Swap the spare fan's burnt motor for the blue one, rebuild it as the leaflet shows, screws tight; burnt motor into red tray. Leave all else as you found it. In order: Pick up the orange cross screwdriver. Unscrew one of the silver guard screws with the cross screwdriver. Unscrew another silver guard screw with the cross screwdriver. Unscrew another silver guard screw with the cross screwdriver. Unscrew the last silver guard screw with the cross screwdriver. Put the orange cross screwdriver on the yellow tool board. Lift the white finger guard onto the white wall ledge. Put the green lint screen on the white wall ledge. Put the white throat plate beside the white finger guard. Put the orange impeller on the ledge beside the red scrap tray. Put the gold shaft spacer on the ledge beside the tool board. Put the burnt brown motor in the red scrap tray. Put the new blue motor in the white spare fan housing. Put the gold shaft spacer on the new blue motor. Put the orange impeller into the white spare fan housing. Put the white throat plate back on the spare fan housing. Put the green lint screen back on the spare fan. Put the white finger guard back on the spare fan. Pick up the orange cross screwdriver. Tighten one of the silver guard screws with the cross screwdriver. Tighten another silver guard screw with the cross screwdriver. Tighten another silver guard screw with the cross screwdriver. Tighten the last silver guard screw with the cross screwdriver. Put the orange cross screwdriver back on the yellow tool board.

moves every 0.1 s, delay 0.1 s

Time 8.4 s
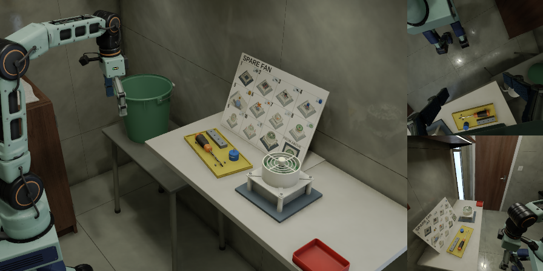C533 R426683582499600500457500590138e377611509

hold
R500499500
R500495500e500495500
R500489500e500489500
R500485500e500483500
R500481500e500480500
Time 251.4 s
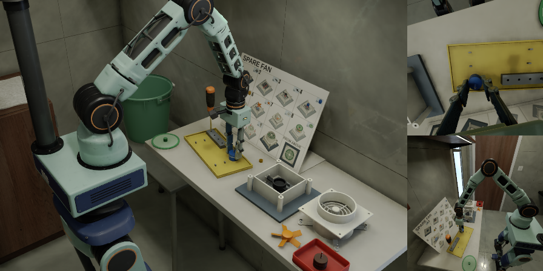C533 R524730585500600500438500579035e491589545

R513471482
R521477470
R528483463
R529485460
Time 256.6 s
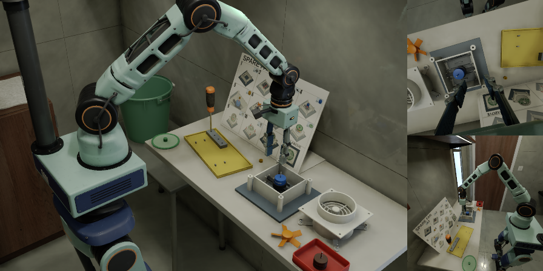C533 R555711554499600501438499578050e496585522

R490518548
R490520545e507518525
R492524538
R494525528
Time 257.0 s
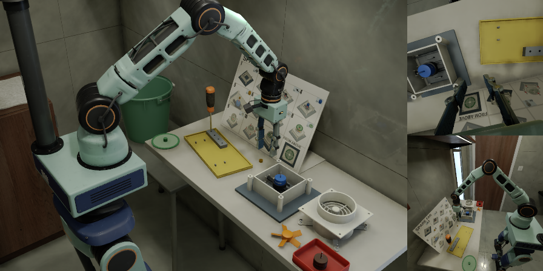C533 R550719575499600500438499579050e498591534

R497521516
R499514506
R500507501
hold
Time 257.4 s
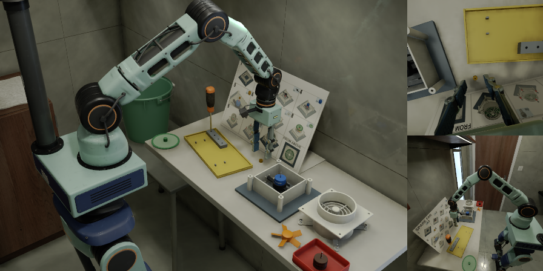C533 R548728584499600500438499579050e501598540

hold
hold
hold
hold
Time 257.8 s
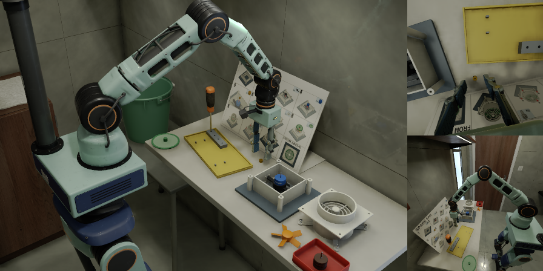C533 R548729584499600501438499579050e501598540

hold
R500509500500500500478
R500517500
R500516500
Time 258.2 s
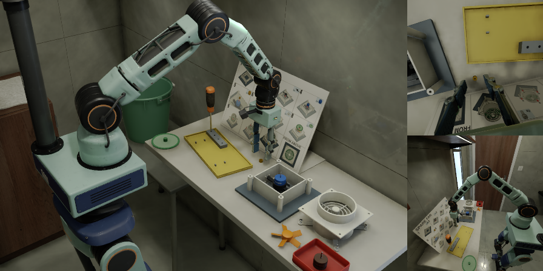C533 R548730584499600501438499579048e501599541

R500510500
R500505500
hold
R500500500
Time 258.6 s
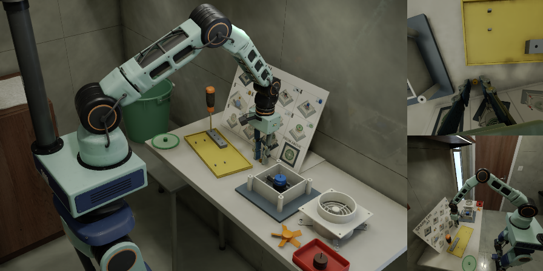C533 R548735583499600501438499579028e503602542

hold
hold
hold
R500500500500500500472
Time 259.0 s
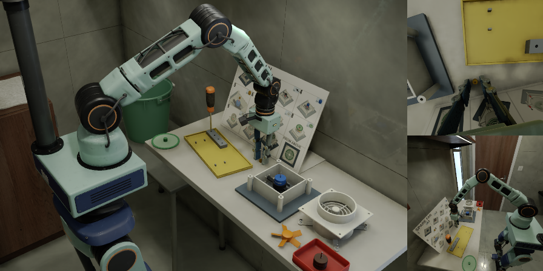C533 R548735584499600501438499579028e503602542

hold
hold
hold
hold
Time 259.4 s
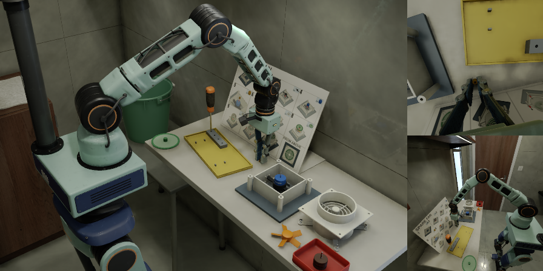C533 R548735584499600501438499579014e503602542

hold
hold
hold
R500486497
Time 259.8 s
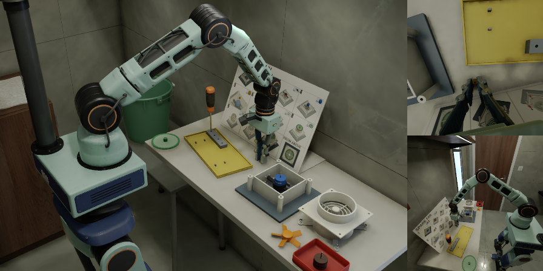C533 R548735584499600501438499579013e503602542

R502473492
R504467481
R507469469
R509472461
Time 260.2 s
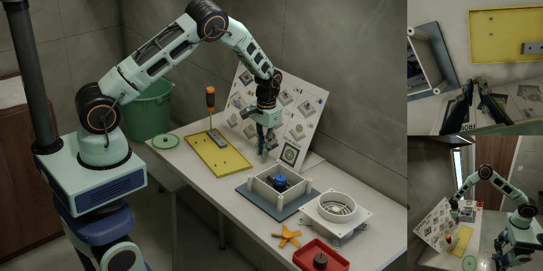C533 R549726579500600501438499578013e500595538

R509477458
R509480457
R510481456
R510482455
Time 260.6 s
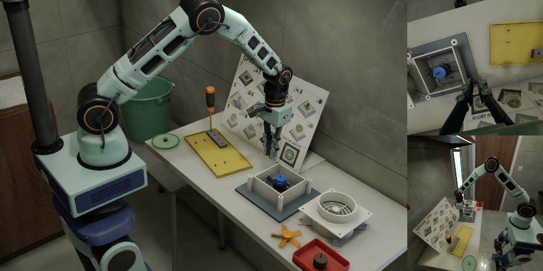C533 R553715562500600501438499579013e497587525

R509484458
R508491464
R506499472
R504506484
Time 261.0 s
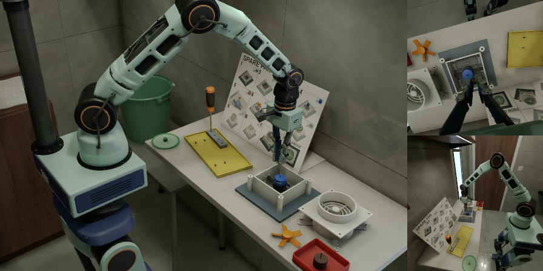C533 R558708543500600501438499578013e495583515

R502509493
R501506498
R500502500
hold
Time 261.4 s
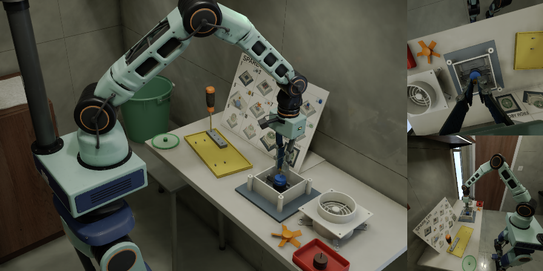C533 R559711539499600501438499578013e496584513

hold
hold
hold
hold
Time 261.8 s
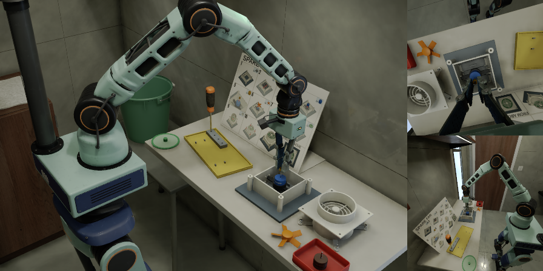C533 R559711539500600501438499578013e496584513

R500502500
R500504500
R500505500
R500505500
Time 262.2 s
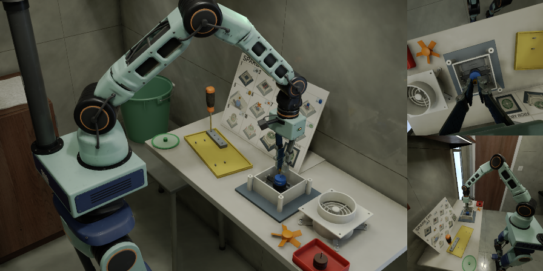C533 R559712539500600501438499578013e497584513

hold
R500501500
hold
hold
